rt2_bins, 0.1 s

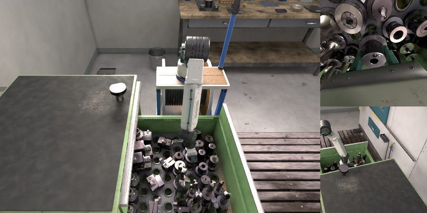R 780 -34 139, -1 22 -98, -100 0 1, 55. Camera 1404 -226 1185, -71 0 -71, 0 100 0

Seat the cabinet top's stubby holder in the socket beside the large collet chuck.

0 128 128 122 128 128 128 151
